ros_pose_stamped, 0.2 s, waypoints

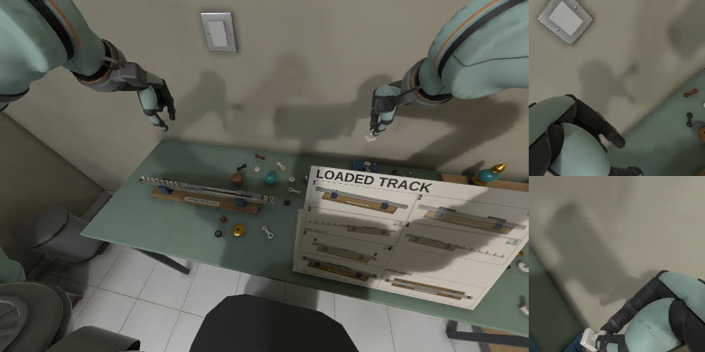R 511 -140 308, 8 -10 -99, 98 19 6, 0, tips 12 30 104, 15 40 104, 6 38 53. L 433 279 336, 0 0 -100, -99 -12 0, 14, tips 13 -21 104, 13 -58 105, 6 -37 62. Base. Head 11 41. Camera 165 17 539, 61 15 -78, 20 -98 -3
right_pose: {position: {x: 0.5113, y: -0.1404, z: 0.3085}, orientation: {x: 0.638, y: 0.768, z: -0.012, w: 0.064}}
right_gripper: {position: 0.0000}
right_thumb: {thumb_x: 0.0122, thumb_y: 0.0296, thumb_z: 0.1044}
right_index: {index_x: 0.0145, index_y: 0.0397, index_z: 0.1043}
right_middle: {middle_x: 0.0056, middle_y: 0.0380, middle_z: 0.0531}
left_pose: {position: {x: 0.4331, y: 0.2793, z: 0.3365}, orientation: {x: 0.749, y: -0.663, z: -0.001, w: 0.001}}
left_gripper: {position: 0.0138}
left_thumb: {thumb_x: 0.0128, thumb_y: -0.0208, thumb_z: 0.1041}
left_index: {index_x: 0.0130, index_y: -0.0577, index_z: 0.1050}
left_middle: {middle_x: 0.0057, middle_y: -0.0366, middle_z: 0.0619}
base: {forward: 0.0000, left: 0.0000, turn_left: 0.000}
head: {pan: 0.199, tilt: 0.720}

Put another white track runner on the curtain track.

right_pose: {position: {x: 0.4926, y: -0.0803, z: 0.3090}, orientation: {x: 0.661, y: 0.748, z: -0.006, w: 0.060}}
right_thumb: {thumb_x: 0.0137, thumb_y: 0.0384, thumb_z: 0.1020}
right_index: {index_x: 0.0145, index_y: 0.0375, index_z: 0.1033}
right_middle: {middle_x: 0.0057, middle_y: 0.0380, middle_z: 0.0531}
left_pose: {position: {x: 0.4332, y: 0.2795, z: 0.3365}, orientation: {x: 0.749, y: -0.663, z: 0.000, w: 0.001}}
left_gripper: {position: 0.0135}
left_thumb: {thumb_x: 0.0127, thumb_y: -0.0206, thumb_z: 0.1041}
left_index: {index_x: 0.0129, index_y: -0.0570, index_z: 0.1049}
left_middle: {middle_x: 0.0057, middle_y: -0.0367, middle_z: 0.0621}
head: {pan: 0.198, tilt: 0.720}
